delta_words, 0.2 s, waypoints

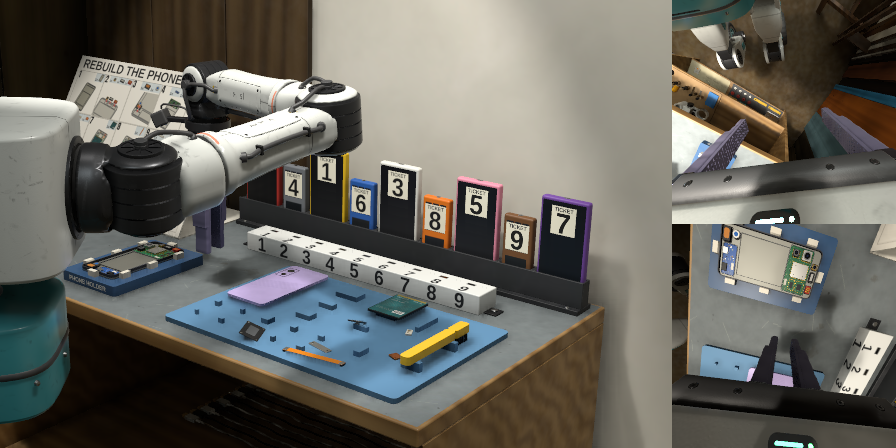R -193 575 1679, 0 100 1, 53 -1 85, 22. L -620 458 1490, 0 100 0, -100 0 -3, 128. Camera 639, 0 31 95, 100 -1 0

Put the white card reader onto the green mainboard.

R right 42 near 30 ccw 2 L right 0 tipaway 0
